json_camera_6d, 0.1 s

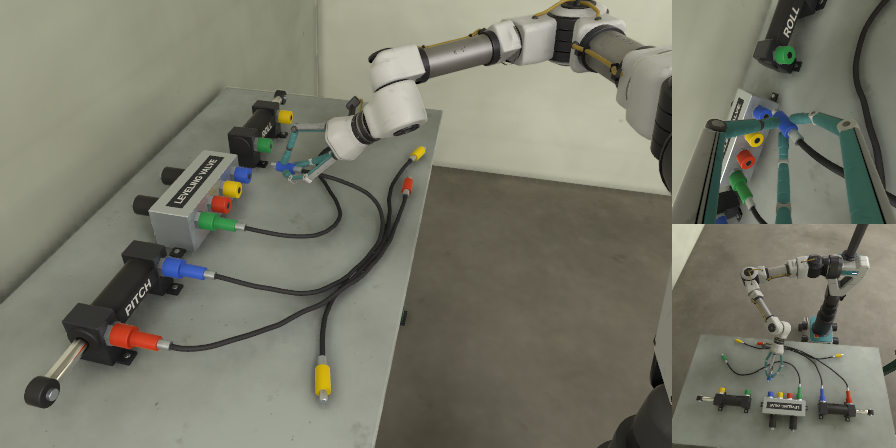R -97 -118 1069, -71 25 66, 53 80 27, 15, tips 0 -12 197, 15 6 198, -12 6 198. Base. Camera 644, 0 -79 -61
{"arm": {"position": [-0.097, -0.118, 1.069], "rotation": [0.462, -0.540, 0.703, 0.535, 0.802, 0.265], "gripper": 0.015, "thumb": [0.000, -0.012, 0.197], "index": [0.015, 0.006, 0.198], "middle": [-0.012, 0.006, 0.198]}, "base": [0.000, 0.000, 0.000]}

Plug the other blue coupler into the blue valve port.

{"arm": {"position": [-0.112, -0.097, 1.074], "rotation": [0.276, -0.583, 0.764, 0.573, 0.738, 0.356], "gripper": 0.043, "thumb": [0.000, 0.014, 0.187], "index": [-0.031, -0.016, 0.173], "middle": [0.032, -0.014, 0.173]}, "base": [0.000, 0.000, 0.000]}
